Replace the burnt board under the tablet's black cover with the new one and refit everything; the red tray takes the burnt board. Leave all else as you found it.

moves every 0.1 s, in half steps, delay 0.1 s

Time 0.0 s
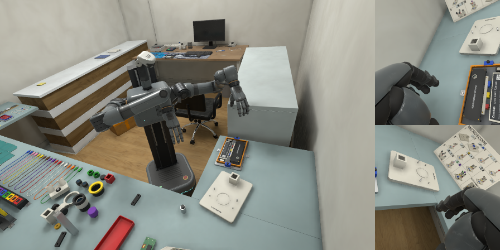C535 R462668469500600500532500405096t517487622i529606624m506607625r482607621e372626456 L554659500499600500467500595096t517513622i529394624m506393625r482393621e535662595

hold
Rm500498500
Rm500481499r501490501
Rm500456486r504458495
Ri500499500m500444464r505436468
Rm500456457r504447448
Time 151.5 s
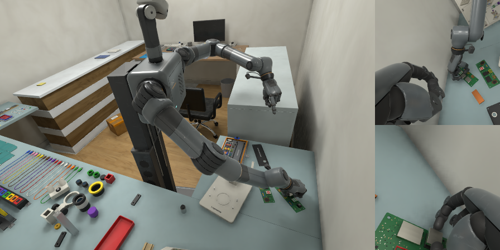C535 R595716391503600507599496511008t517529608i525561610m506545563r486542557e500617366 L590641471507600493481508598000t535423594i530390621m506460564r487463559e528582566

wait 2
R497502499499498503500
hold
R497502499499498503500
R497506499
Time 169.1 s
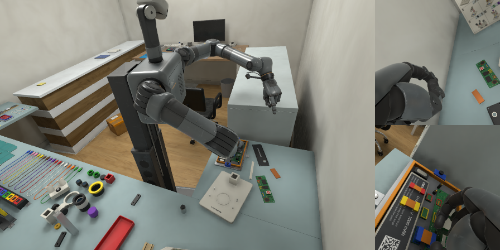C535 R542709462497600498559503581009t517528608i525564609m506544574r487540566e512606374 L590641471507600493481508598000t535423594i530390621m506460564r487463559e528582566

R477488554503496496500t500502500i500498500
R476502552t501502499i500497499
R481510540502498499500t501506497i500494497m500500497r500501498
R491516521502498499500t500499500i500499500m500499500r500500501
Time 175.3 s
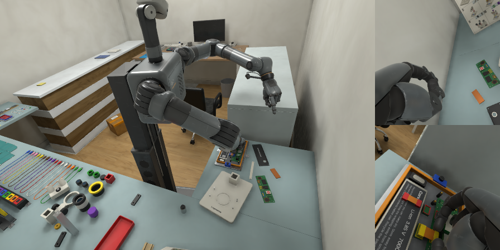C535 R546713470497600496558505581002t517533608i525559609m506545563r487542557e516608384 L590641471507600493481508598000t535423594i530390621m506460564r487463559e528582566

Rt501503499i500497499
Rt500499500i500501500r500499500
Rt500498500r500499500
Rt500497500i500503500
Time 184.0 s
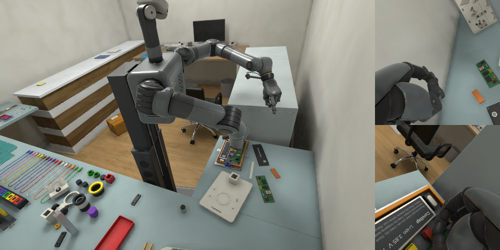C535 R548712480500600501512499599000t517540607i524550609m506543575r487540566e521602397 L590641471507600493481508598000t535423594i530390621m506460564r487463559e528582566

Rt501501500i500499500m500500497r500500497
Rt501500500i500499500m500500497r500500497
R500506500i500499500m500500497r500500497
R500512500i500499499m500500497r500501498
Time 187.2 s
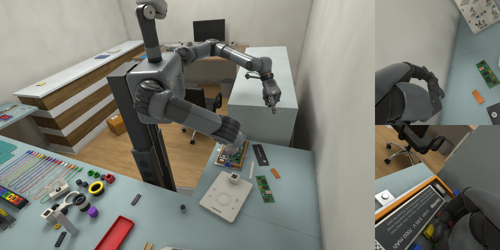C535 R544714472500600501523499597000t514550602i524543603m506543573r487540566e518606387 L590641471507600493481508598000t535423594i530390621m506460564r487463559e528582566

hold
R498514496500492500500
R499504498500482500500
R498496496498484501500
R497492495497490499500
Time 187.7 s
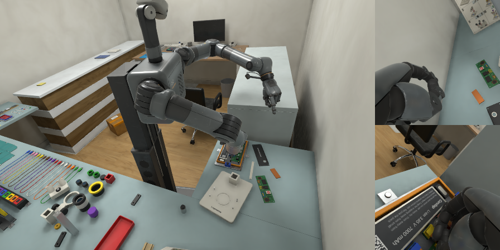C535 R544714472499600501515499599000t514549603i524544605m506543573r487540566e518605388 L590641471507600493481508598000t535423594i530390621m506460564r487463559e528582566

R490492482
R483498468500498500500
R481502462
R483504466
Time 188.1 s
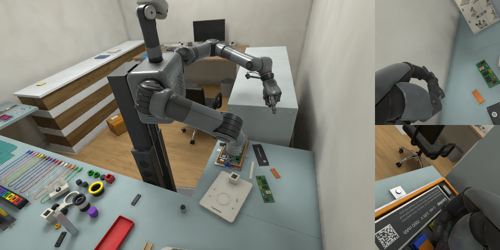C535 R541713467500600500512500599000t514549604i524544605m506543574r487540566e519602385 L590641471507600493481508598000t535423594i530390621m506460564r487463559e528582566

R490508478500502500500
R497510490500506500500
R497514495500508500500
R499520494500512500500
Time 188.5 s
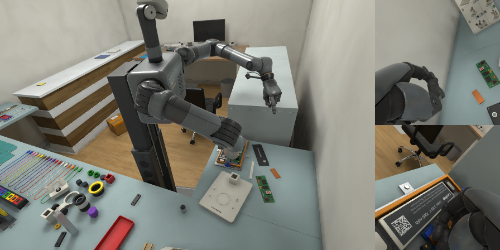C535 R540713463500600501515499599000t514549603i524544605m506543574r487540566e516603380 L590641471507600493481508598000t535423594i530390621m506460564r487463559e528582566

R498524492498512501500
R498526492498510501500
R498526492498506501500
hold
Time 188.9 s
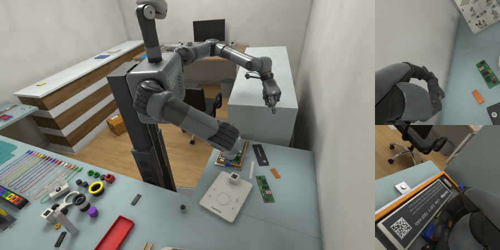C535 R540714463500600501522499597000t514550602i524544604m506543573r487540566e514606378 L590641471507600493481508598000t535423594i530390621m506460564r487463559e528582566

hold
R497516495497492499500
R498506496497484499500
R498498496500484500500
R499490498500490500500
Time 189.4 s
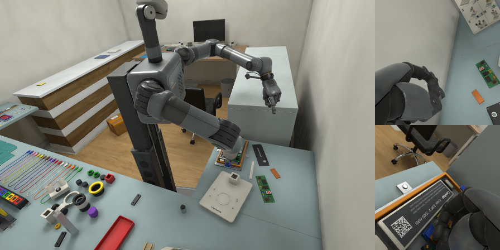C535 R540714463500600500517500599000t514549603i524544604m506544573r487540566e516604380 L590641471507600493481508598000t535423594i530390621m506460564r487463559e528582566

R499482498500494500500
R500474500500500500500
R512466493500514500500
R524464485500526500500
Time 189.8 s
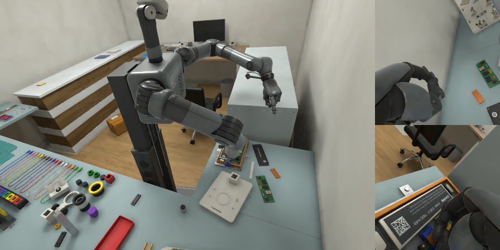C535 R540710463500600501512499599000t514549604i524544605m506543574r487540566e517600379 L590641471507600493481508598000t535423594i530390621m506460564r487463559e528582566

R534474474500532500500t503489504i501510504
R539486467500534500500t502482506i502517504
R542494465500534500500t503477504i502522503
R545498466500534500500t502477504i502522504
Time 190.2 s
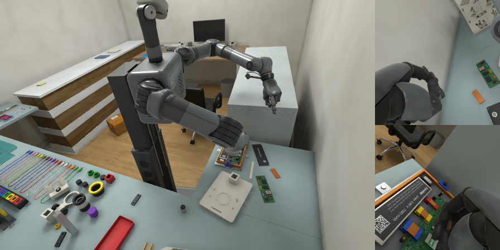C535 R546704458500600500534500594000t514548603i524546605m506543574r487540566e515598373 L590641471507600493481508598000t535423594i530390621m506460564r487463559e528582566

R547500465500534500500t502487501
R545500466500534500500e486508483
R546500463500534500500t501499500
R544500464500534500500
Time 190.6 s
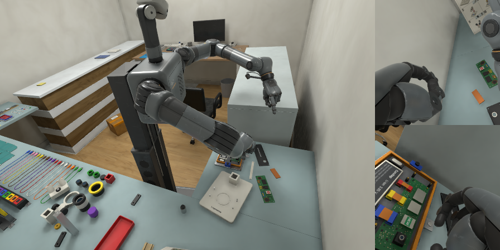C535 R557704450499600501557500582014t516526608i526567609m506544575r487540566e511600368 L590641471507600493481508598000t535423594i530390621m506460564r487463559e528582566

R545500466499534498500i500499500
R545500466499534498500
R544500464500534500500
R545500466500534500500
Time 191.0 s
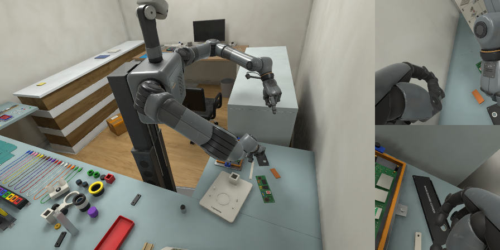C535 R567704442499600501577500564013t517526608i526567609m506544575r487540566e509603366 L590641471507600493481508598000t535423594i530390621m506460564r487463559e528582566

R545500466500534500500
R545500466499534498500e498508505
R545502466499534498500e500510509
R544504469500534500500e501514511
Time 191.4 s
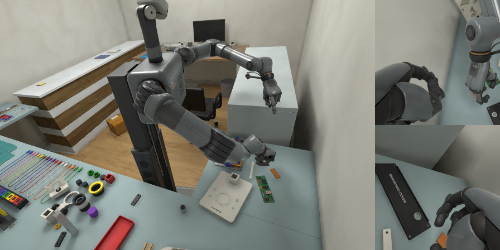C535 R577704434499600501591500542013t517526608i526567609m506544575r487540566e508605367 L590641471507600493481508598000t535423594i530390621m506460564r487463559e528582566

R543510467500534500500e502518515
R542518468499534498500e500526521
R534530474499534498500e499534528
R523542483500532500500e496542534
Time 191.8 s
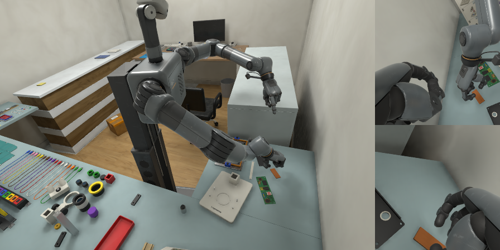C535 R587706427499600501599501517013t517526608i526567609m506544575r487540566e508609370 L590641471507600493481508598000t535423594i530390621m506460564r487463559e528582566

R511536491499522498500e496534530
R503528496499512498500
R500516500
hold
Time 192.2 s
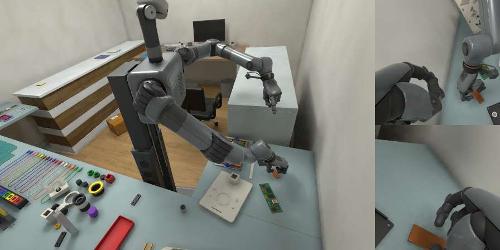C535 R590714425499600501600501500013t517526608i526567609m506544575r487540566e508616376 L590641471507600493481508598000t535423594i530390621m506460564r487463559e528582566

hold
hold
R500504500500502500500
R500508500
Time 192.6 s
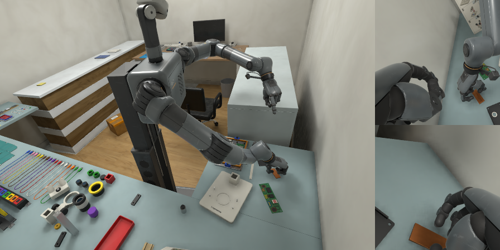C535 R590715425500600501600500499013t517526608i526567609m506544575r487540566e508616376 L590641471507600493481508598000t535423594i530390621m506460564r487463559e528582566

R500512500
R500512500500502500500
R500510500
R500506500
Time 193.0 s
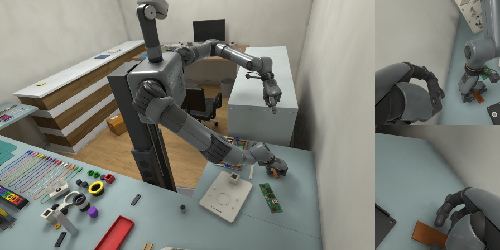C535 R590718425499600501600501498013t517526608i526567609m506544575r487540566e507618378 L590641471507600493481508598000t535423594i530390621m506460564r487463559e528582566

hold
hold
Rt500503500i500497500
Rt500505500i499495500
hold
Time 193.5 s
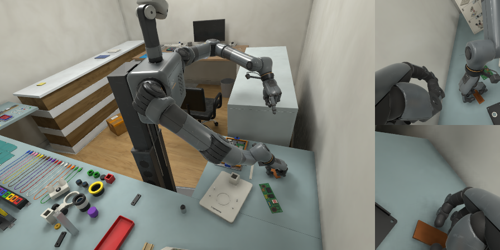C535 R590718425499600501600501498011t517527608i526565609m506544575r487540566e507619379 L590641471507600493481508598000t535423594i530390621m506460564r487463559e528582566

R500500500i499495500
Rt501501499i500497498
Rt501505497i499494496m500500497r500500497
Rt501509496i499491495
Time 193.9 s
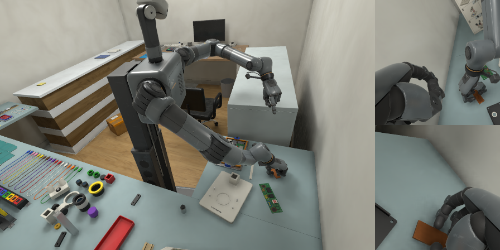C535 R590718425500600501600500498010t517527608i525563610m506544575r487540566e507619379 L590641471507600493481508598000t535423594i530390621m506460564r487463559e528582566

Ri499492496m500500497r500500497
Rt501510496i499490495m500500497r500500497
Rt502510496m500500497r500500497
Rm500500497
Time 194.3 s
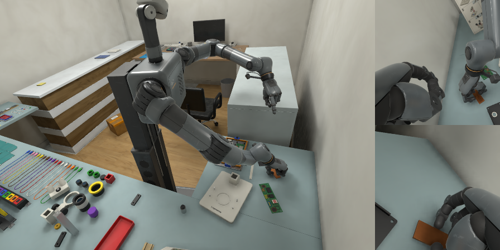C535 R590718425499600501600501498010t517527608i525563609m506544571r487540562e507619379 L590641471507600493481508598000t535423594i530390621m506460564r487463559e528582566

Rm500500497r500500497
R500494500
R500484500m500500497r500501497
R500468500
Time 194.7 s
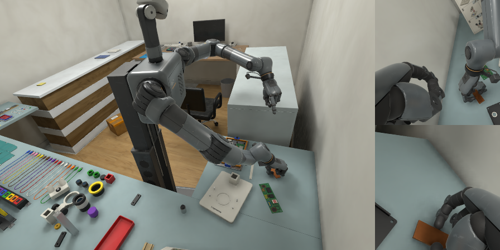C535 R590717425499600501600501497010t517527608i525563609m506544567r487541559e507618378 L590641471507600493481508598000t535423594i530390621m506460564r487463559e528582566

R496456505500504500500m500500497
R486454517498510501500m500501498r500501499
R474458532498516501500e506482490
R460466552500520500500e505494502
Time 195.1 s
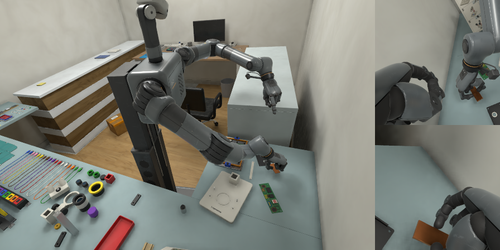C535 R588708427499600501600501492010t517527608i525563609m506544564r487542557e507614374 L590641471507600493481508598000t535423594i530390621m506460564r487463559e528582566

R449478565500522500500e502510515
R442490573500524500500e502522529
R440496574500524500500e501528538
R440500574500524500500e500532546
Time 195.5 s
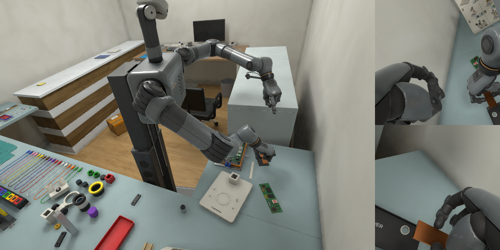C535 R577704441500600501597501475010t517527608i525563609m506545564r487542557e508616377 L590641471507600493481508598000t535423594i530390621m506460564r487463559e528582566

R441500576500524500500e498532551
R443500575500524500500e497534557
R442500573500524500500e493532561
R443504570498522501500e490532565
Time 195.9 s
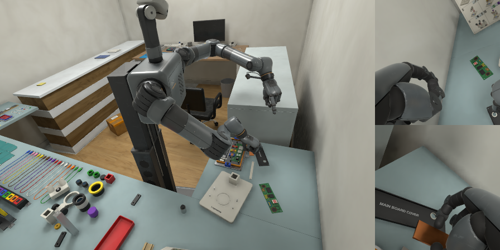C535 R564704458500600502591501458010t517527608i525563609m506545564r487542557e508623387 L590641471507600493481508598000t535423594i530390621m506460564r487463559e528582566

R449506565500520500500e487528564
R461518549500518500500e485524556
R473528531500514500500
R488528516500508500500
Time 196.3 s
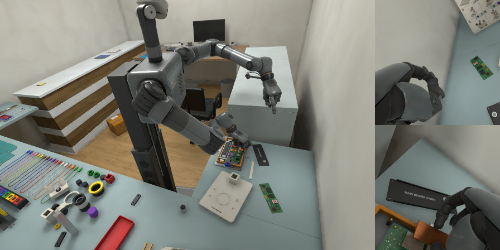C535 R554707470500600501583501445010t517527608i525563609m506545564r487542557e505629401 L590641471507600493481508598000t535423594i530390621m506460564r487463559e528582566

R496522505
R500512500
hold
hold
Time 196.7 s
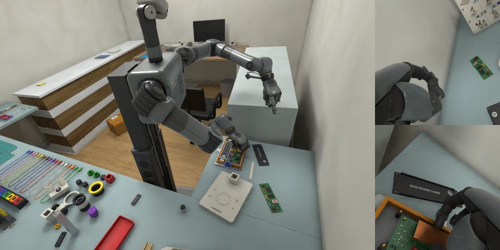C535 R553711471500600501582501443010t517527608i525563609m506545564r487542557e503631405 L590641471507600493481508598000t535423594i530390621m506460564r487463559e528582566

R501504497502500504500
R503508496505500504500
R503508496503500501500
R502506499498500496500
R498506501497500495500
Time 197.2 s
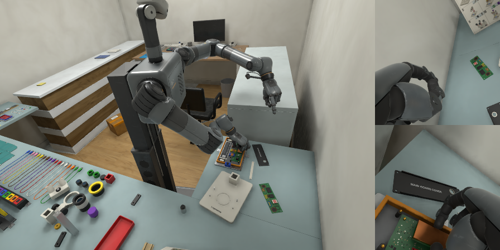C535 R554712471498600503582503443010t517527608i525563609m506545564r487542557e503631404 L590641471507600493481508598000t535423594i530390621m506460564r487463559e528582566

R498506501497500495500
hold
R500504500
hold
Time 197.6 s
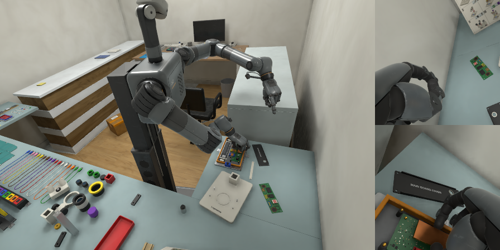C535 R554713471502600501582499443010t517527608i525563609m506545564r487542557e502632406 L590641471507600493481508598000t535423594i530390621m506460564r487463559e528582566

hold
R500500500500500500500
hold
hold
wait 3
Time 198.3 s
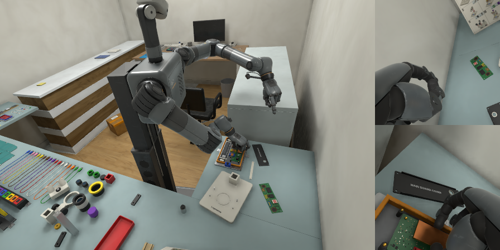C535 R554713471502600501582499443010t517527608i525563609m506545564r487542557e502632406 L590641471507600493481508598000t535423594i530390621m506460564r487463559e528582566

R500500500
hold
Rt502507497i500494498
Rt501502499i500498499
Rt500499500i500501500
Rt500498500i500502500
Rt500497500i500503500
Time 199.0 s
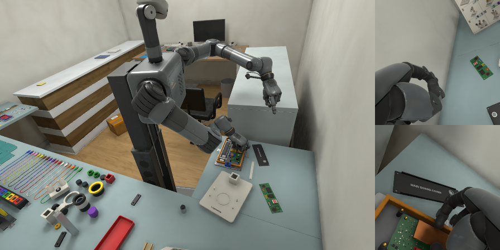C535 R554713471502600501582499443011t517527608i525563609m506545564r487542557e502632406 L590641471507600493481508598000t535423594i530390621m506460564r487463559e528582566

Rt500498500
R500498500
R499492498
R500482496i500502500m500500501r500500501
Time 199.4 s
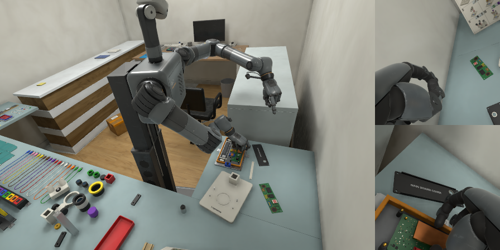C535 R554712471502600501582499443014t517525608i526566609m506545564r487542557e502632406 L590641471507600493481508598000t535423594i530390621m506460564r487463559e528582566

R502472487t500501500i500501500m500499505r500499505
R506468474t501504499i500497500m500499511r500498510
R511478446500498500500t501505499i500495500
R515488423t501505500e504482429
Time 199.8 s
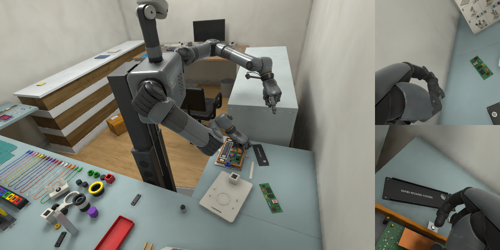C535 R555707467502600501582499443011t517527608i526565609m506543571r487540564e503631401 L590641471507600493481508598000t535423594i530390621m506460564r487463559e528582566

R516496409498498501500t500503500i500497500e500478422
R519500405498496501500i500498500e494478423
R519506405t500501500e489478426
R516514413500498500500t500498500e487482439
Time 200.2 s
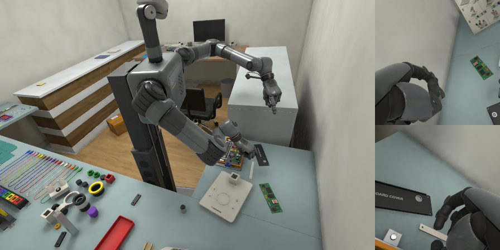C535 R558706447502600501584499445006t517531607i525561609m506544575r487540567e503626384 L590641471507600493481508598000t535423594i530390621m506460564r487463559e528582566

R512530434500498500500t501501499i500497499m500500499r500500499e486492462
R506540458500498500500t500502500i500500501m500500501r500500499
R503536480t500503499i500498499m500500499
R499526494t499501500i500501500m500500501r500500501
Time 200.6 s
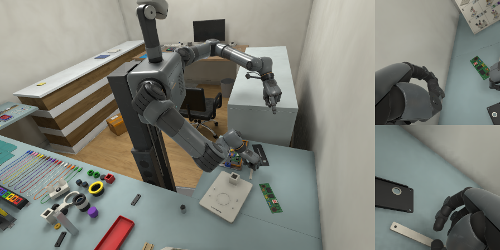C535 R561713434502600501584499446004t518531607i525560609m506544575r487540566e500624375 L590641471507600493481508598000t535423594i530390621m506460564r487463559e528582566

R500512500i500501500r500500501
R500504500t500500501
hold
hold
R500504500
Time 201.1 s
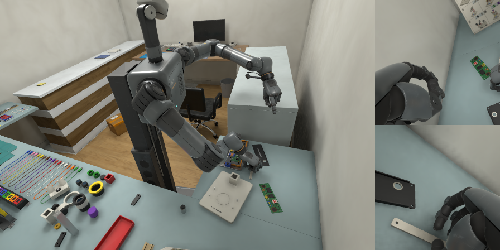C535 R561715434502600501584499446004t517532608i525561609m506544575r487540567e499626376 L590641471507600493481508598000t535423594i530390621m506460564r487463559e528582566

R500508500
R502512499499498498500
R503512501
R500510500
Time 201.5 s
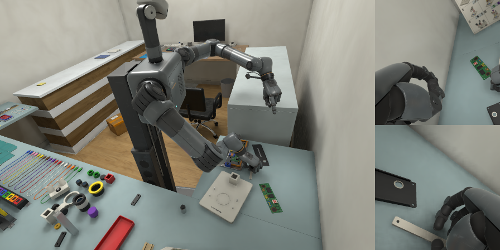C535 R561717434502600500585498447004t517532608i525561609m506544575r487540567e499626377 L590641471507600493481508598000t535423594i530390621m506460564r487463559e528582566

R500506500
hold
R500500500
Rt500503500i500497500
Rt500505500i500495500
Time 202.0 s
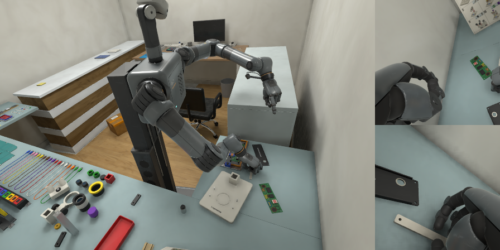C535 R561718434503600500585498447004t517532608i525561609m506544575r487540567e499627378 L590641471507600493481508598000t535423594i530390621m506460564r487463559e528582566

R500500500t500505500
Rt500504500i500495500
Rt501501498i500497498m500500499r500500499
Rt501502497i500496497m500500497r500500498
Rt501505497i500495497r500500497
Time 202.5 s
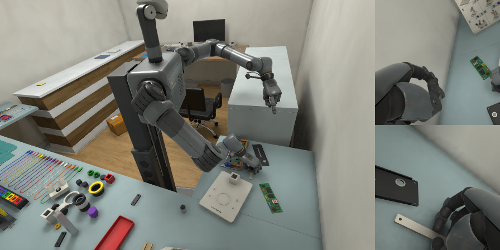C535 R561718434503600500585498447000t517535608i525557610m506544575r487540567e499627378 L590641471507600493481508598000t535423594i530390621m506460564r487463559e528582566

Rm500500497r500500497
Rt501507498i500494497m500500497r500500497
hold
Rt501507497i499493496m500500497r500501498
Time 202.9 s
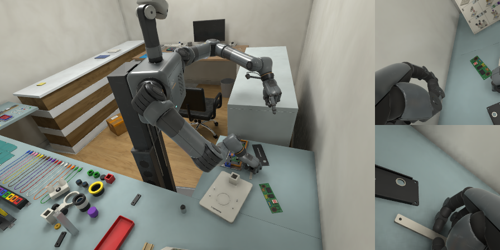C535 R561718434503600500585498447000t517535608i525557609m506544571r487540563e499627378 L590641471507600493481508598000t535423594i530390621m506460564r487463559e528582566

hold
R500494500t501509496i499492495m500500497r500501498
R500484500
R498466501t502510496i499490495m500500498r500501498e507484487
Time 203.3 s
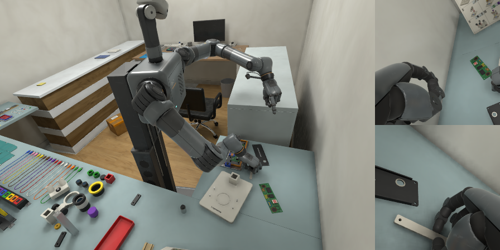C535 R561717434503600500585498447000t517535608i525557609m506544568r487541561e499627378 L590641471507600493481508598000t535423594i530390621m506460564r487463559e528582566

R497454506500502500500e510480485
R489450522t502511495i499489494m500501498r500501498
R479454541500502500500
R468466561t502513493i499488492m500501498r500500498
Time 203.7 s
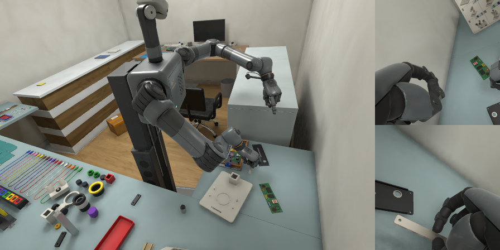C535 R559708437503600500584498446000t517535608i525557610m506545566r487543559e500624375 L590641471507600493481508598000t535423594i530390621m506460564r487463559e528582566

R459480580498502501500e510518547
R456490586498504501500e509522561
R457496588e504524564
R458500585501502502500e498524567
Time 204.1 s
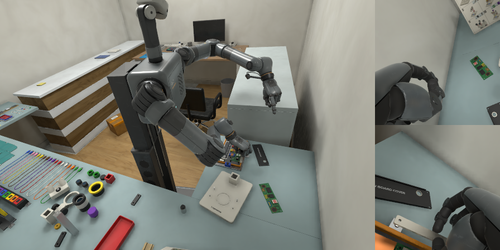C535 R551704454502600500583498444000t517535608i525557610m506545564r487542557e502627384 L590641471507600493481508598000t535423594i530390621m506460564r487463559e528582566

R458502578501504502500e495522565
R467512560e491518555
R478522542e492516543
R489524522e494510526
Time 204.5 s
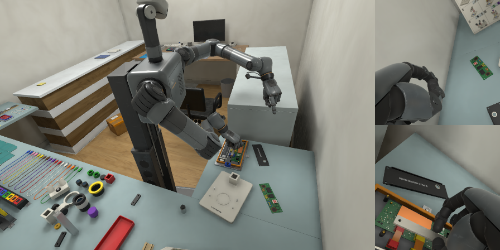C535 R543705469502600500582499443000t517535608i525557610m506545564r487542557e501632398 L590641471507600493481508598000t535423594i530390621m506460564r487463559e528582566

R495522507
hold
R500504500
hold
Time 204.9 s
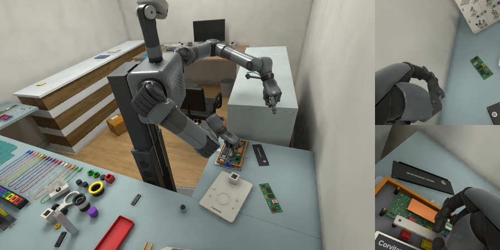C535 R542709471502600500582499443000t517535608i525557610m506545564r487542557e500634402 L590641471507600493481508598000t535423594i530390621m506460564r487463559e528582566

hold
R502506499501502502500
R504512498503504501500
R504510498503504501500
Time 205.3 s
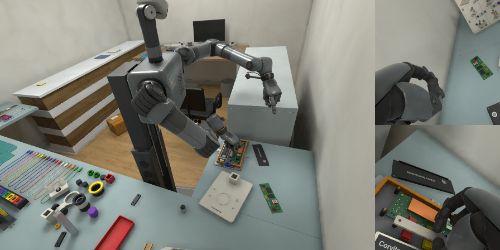C535 R542710471501600500581500442000t517535608i525557610m506545564r487542557e500634402 L590641471507600493481508598000t535423594i530390621m506460564r487463559e528582566

hold
hold
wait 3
R500502500
R500504500
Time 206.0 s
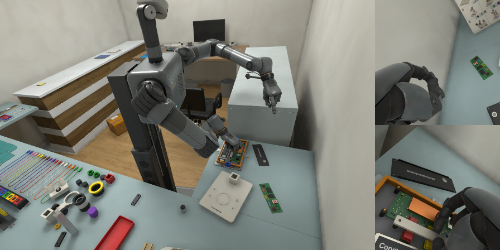C535 R542711471501600501581500441000t517535608i525557610m506545564r487542557e499634402 L590641471507600493481508598000t535423594i530390621m506460564r487463559e528582566

R498506501
R499508498
hold
hold
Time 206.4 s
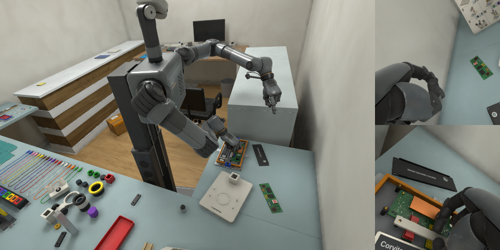C535 R542712471501600502581500441000t516535608i525557609m506545564r487542557e499635403 L590641471507600493481508598000t535423594i530390621m506460564r487463559e528582566

R500500500t503513494m500500499r500501499
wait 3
Rt502508497i499493496
Rt500501499i500499499
Rt500499500i500501500
Rt500498500i500502500
Rt500497500i500503500
